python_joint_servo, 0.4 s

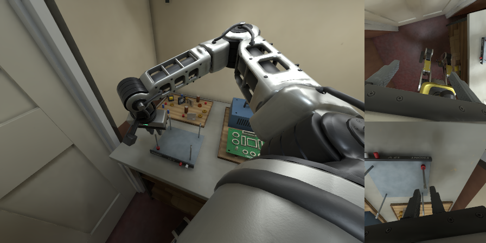R joints 107 43 -112 122 -101 87 -52, 405 -199 110, 22 -26 -94, 76 65 0, 21. L joints 154 50 -110 116 -41 101 -117, 282 193 366, 0 0 -100, 0 -100 0, 110. Torso joints 346. Base. Head -42 42. Camera 102 -56 446, 55 -50 -67, -67 -74 0
right.servo_j([1.859, 0.744, -1.950, 2.130, -1.768, 1.524, -0.905])
right.gripper.move(0.021)
left.servo_j([2.696, 0.866, -1.924, 2.017, -0.714, 1.767, -2.034])
left.gripper.move(0.110)
torso.move(0.346)
base.move(0.000, 0.000, 0.000)
head.move(-0.741, 0.730)

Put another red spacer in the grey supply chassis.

right.servo_j([1.963, 1.055, -2.011, 2.053, -1.778, 1.521, -1.214])
left.servo_j([2.698, 0.864, -1.922, 2.011, -0.711, 1.771, -2.036])
torso.move(0.344)
